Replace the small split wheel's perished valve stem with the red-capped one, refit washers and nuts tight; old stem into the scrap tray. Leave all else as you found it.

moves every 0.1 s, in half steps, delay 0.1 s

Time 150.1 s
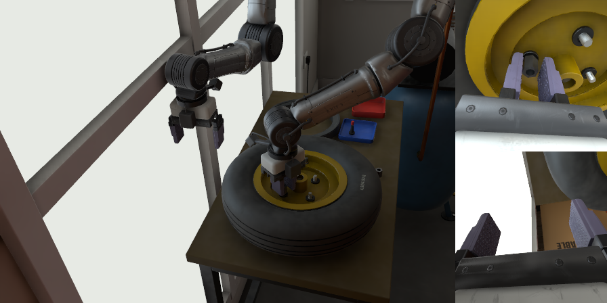C536 R467648467500600500594500465094e511617534 L515683457500600500591500542024e587600469

L498500496500622500500
L498500499500622500500
L497498500500622500500
L496498502500622500500e489482482
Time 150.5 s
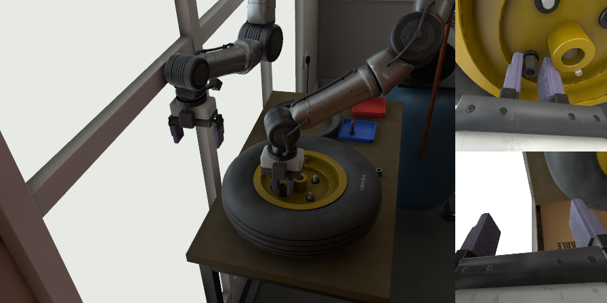C536 R467648467500600500594500465094e511617534 L515683457500600500591500457024e586597465

L497500500500622500500
L497500500500624500500
L499500504501624498500
L500500503500622500500e492486485
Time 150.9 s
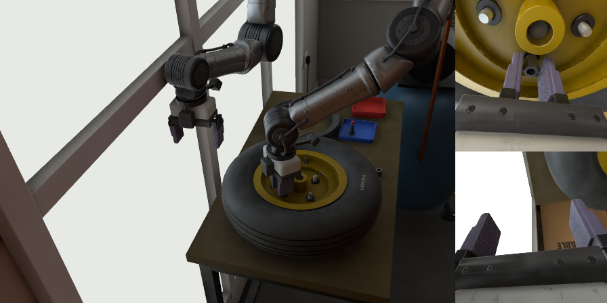C536 R467648467500600500594500465094e511617534 L514683457500600500525500403024e584594462

L502500501500622500500
L504500501500622500500
L503500503500622500500
L503500500500624500500e492484488
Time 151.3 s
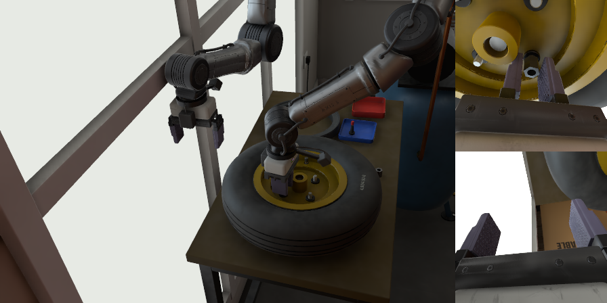C536 R467648467500600500594500465094e511617534 L515683457500600500443500418024e583591459

L503500497500624500500
L500498494500624500500
L500500500500622500500
L500500500500622500500
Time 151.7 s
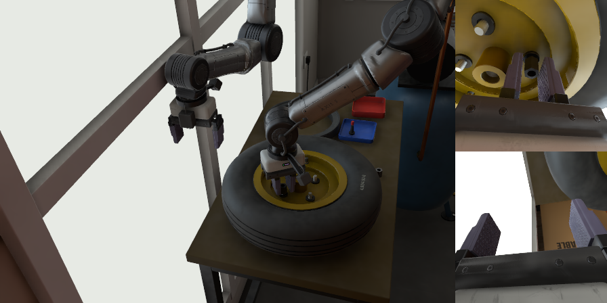C536 R467648467500600500594500465094e511617534 L515683457500600500400500492024e581588457

L499500502500614500476e491486492
L502500501500574500500
L500498500500530500500
hold
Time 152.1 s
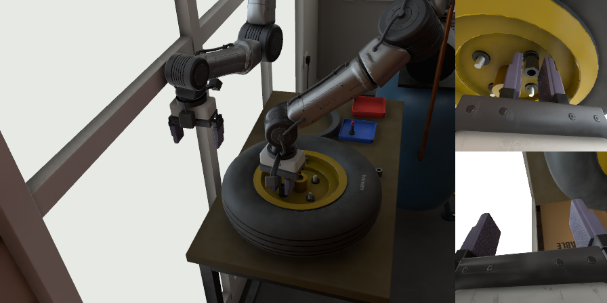C536 R467648467500600500594500465094e511617534 L515683457500600500416500554024e580586456

L500500500
L500500500500500500500
hold
hold
L500500500500492500500
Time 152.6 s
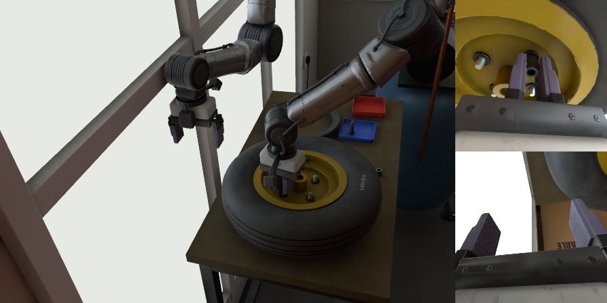C536 R466648467500600500594500465094e511617534 L515683457500600500416500555016e580586456

L500500500500452500500
L500500500500406500500
L500500500500382500500
L500500500500378500500e508508506
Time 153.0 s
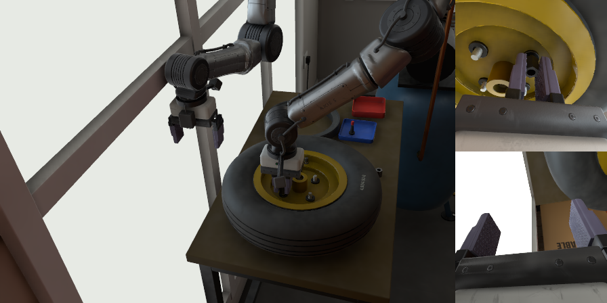C536 R466648467500600500594500465094e511617534 L515683457500600500403500525016e580587456

L502500501500378500500
L503500500500376500500
L503500500500376500500
L503500500500378500500e508510506
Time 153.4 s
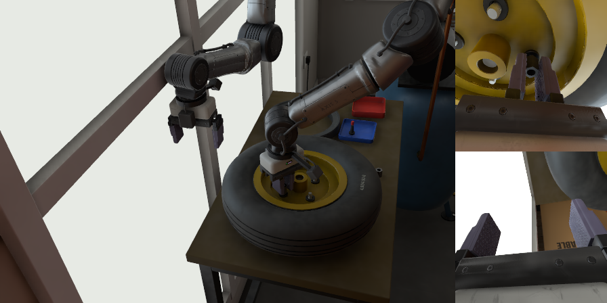C536 R466648467500600500594500465094e511617534 L515683457500600500419500442016e582590458

L503500500500378500500
L503500500501376498500
L503500500501376498500
L503500500500378500500e508514509
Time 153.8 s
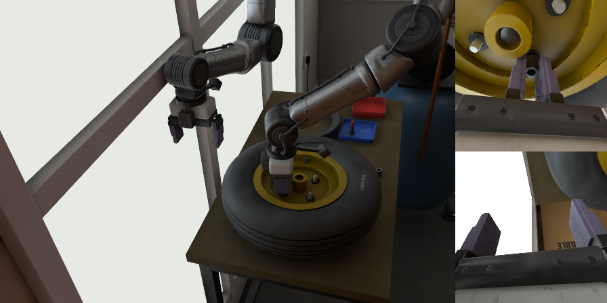C536 R466648467500600500594500465094e511617534 L515683457500600500492500400016e584592460

L502500501500378500500
L502500501501376498500
L502500501500376500500
L502500501500378500500e508514512
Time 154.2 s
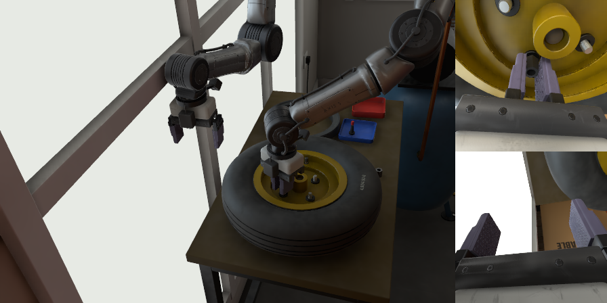C536 R466648467500600500594500465094e511617534 L515682457500600500572500430016e585595463

L502500501502378501500
L502500501500378500500
L502502501500376500500
L502502501502376501500e503510521
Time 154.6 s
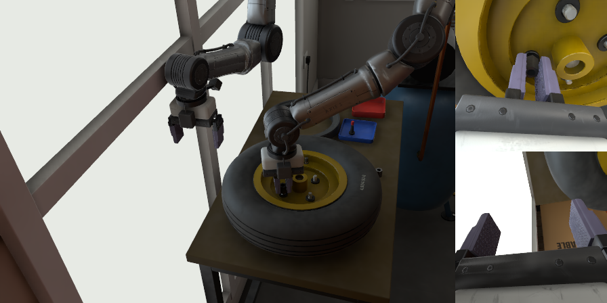C536 R466648467500600500594500465094e511617534 L515682457500600500600500510016e587599466

L502502501500378500500
L502502501500378500500
L502502501502378501500
L502502501500386500500e502512520
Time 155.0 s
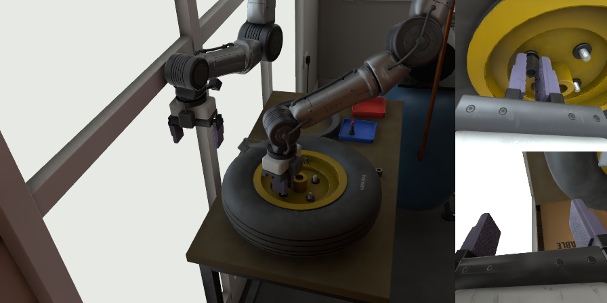C536 R466648467500600500594500465094e511617534 L515682457500600500556500583016e587601471

L502502501500424500500
hold
hold
hold
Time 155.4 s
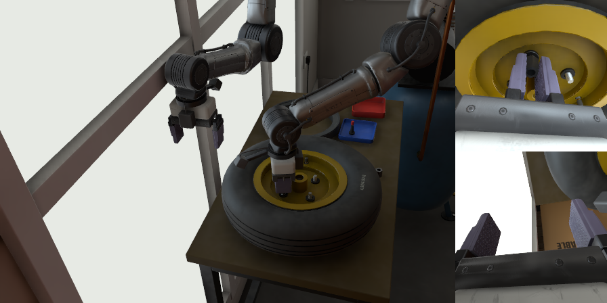C536 R466648467500600500594500465094e511617534 L515682457500600500505500600016e588603474

hold
L502502501500500500510
L502502501500500500508
hold
L500500500
L498498499500510500500
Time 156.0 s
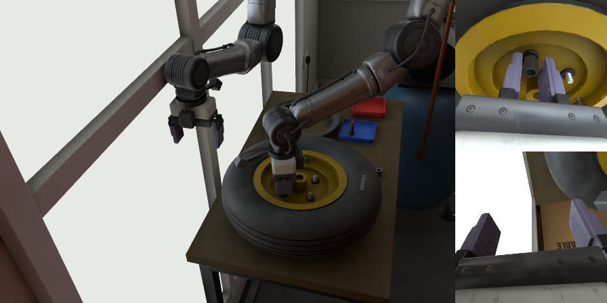C536 R467648467500600500594500465094e511617534 L515683457500600500504500600026e588603474

L497498500500550500500
L497500500500594500500
L499500502502618501500
L501500498500622500500e501486472
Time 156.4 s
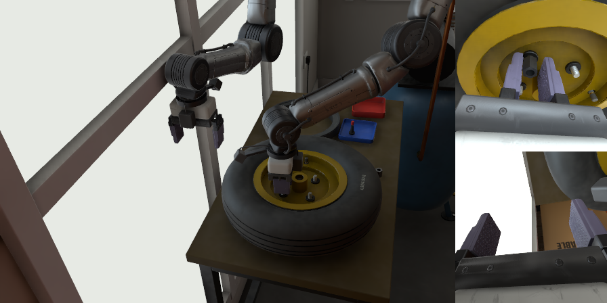C536 R467648467500600500594500465094e511617534 L515682457500600500537500593024e587602473

L504500495500622500500
L501500496500622500500
L498500499502622501500
L498500499500624500500e492482475
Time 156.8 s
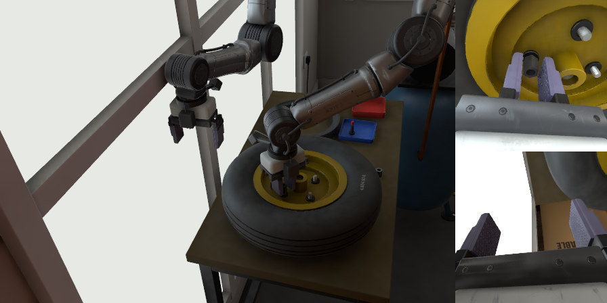C536 R466648467500600500594500465094e511617534 L515683457500600500595500532024e587599468

L498500499500624500500
L497498497500624500500
L496498502500622500500
L497500503500622500500
